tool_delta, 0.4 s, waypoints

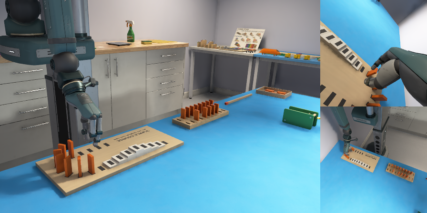R -192 343 722, -2 100 -5, 69 -2 -72, 18, tips 15 24 124, 15 70 125, 7 44 74. Base. Camera 433, 1 31 95, 100 -2 0

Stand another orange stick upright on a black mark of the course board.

R501500500500500500501t500499500i500500500m500500500 B429500499
